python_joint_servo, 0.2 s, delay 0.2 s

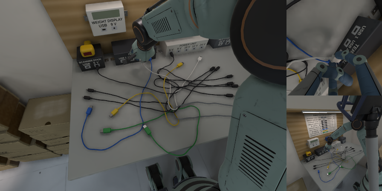R joints -10 9 105 -18 27 26, 553 70 925, 49 -2 -87, 87 -4 49, 22, tips 0 28 103, 15 2 145, -14 3 145. Torso joints 133. Base. Head -15 56. Camera 55 192 1371, 54 -14 -83, -26 -97 0
arm.servo_j([-0.177, 0.164, 1.825, -0.312, 0.469, 0.457])
arm.gripper.move(0.022)
arm.move_thumb(0.000, 0.028, 0.103)
arm.move_index(0.015, 0.002, 0.145)
arm.move_middle(-0.014, 0.003, 0.145)
torso.move(0.133)
base.move(0.000, 0.000, 0.000)
head.move(-0.259, 0.976)

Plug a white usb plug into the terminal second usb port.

arm.servo_j([-0.190, 0.176, 1.810, -0.288, 0.457, 0.415])
arm.gripper.move(0.007)
arm.move_thumb(0.000, 0.028, 0.102)
arm.move_index(-0.005, 0.000, 0.135)
arm.move_middle(0.006, -0.001, 0.135)
